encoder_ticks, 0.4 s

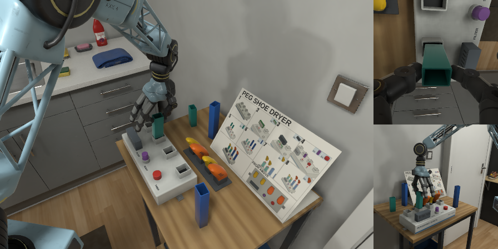R joints 48 32 35 104 -12 53 -140, 657 -200 194, -2 16 -99, -64 75 13, 32, tips 0 -28 175, 30 95 176, 0 27 177, -30 96 176. Torso joints 479. Base. Camera -33 -448 753, 75 15 -64, 17 -99 -3
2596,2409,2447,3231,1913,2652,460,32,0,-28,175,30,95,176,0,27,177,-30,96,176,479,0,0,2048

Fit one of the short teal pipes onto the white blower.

2588,2409,2441,3231,1901,2652,465,17,0,11,155,30,95,177,0,-31,140,-30,96,176,479,0,0,2048
